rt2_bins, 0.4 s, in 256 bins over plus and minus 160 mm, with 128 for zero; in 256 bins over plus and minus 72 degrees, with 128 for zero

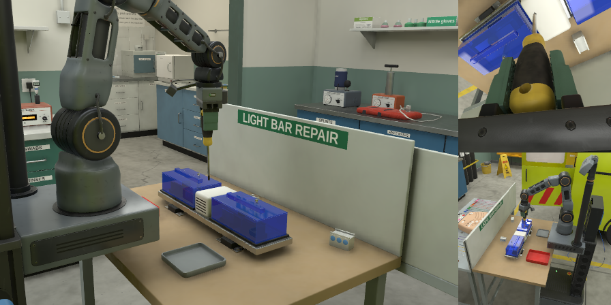R 418 64 300, 1 0 -100, 37 93 0, 33. Base. Camera -241 -951 513, 57 79 -23, 81 -58 2

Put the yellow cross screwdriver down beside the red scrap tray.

0 77 208 115 126 124 129 211 128 128 128
